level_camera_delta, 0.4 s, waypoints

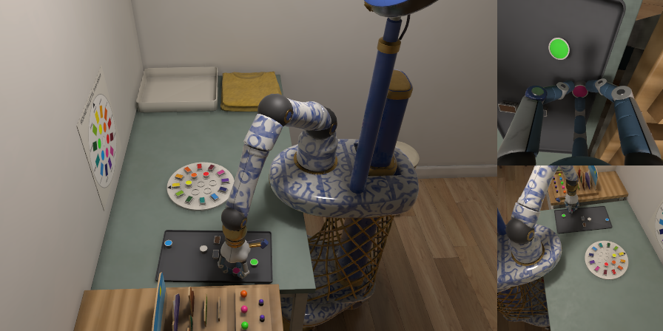R -42 1232 859, 1 100 0, -36 0 -93, 21, tips 0 -19 146, 16 9 146, -17 9 147. Base. Camera 1262, 0 67 74, 100 0 0

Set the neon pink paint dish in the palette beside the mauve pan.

R489468545500498500485t500506497i493497497m507496496 B500500500
